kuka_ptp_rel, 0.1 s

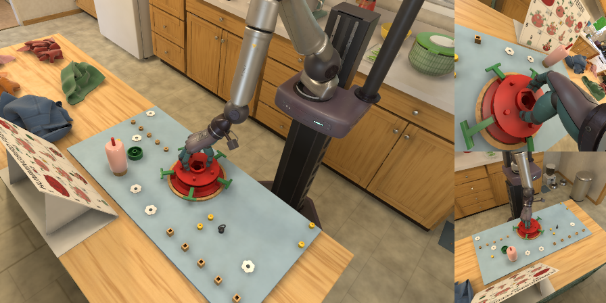R joints 27 43 12 122 -136 28 151, 480 -152 78, 0 -1 -100, 78 -62 1, 51, tips 15 11 124, 24 78 126, 6 77 125, -10 43 56, -22 42 51. Torso joints 797. Base. Camera 987 322 843, -58 -41 -71, -64 76 9

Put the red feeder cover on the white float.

PTP_REL {A1 0.75, A2 0.58, A3 0.79, A4 -0.21, A5 0.01, A6 0.55, A7 -0.49}
GRIP(36.4)
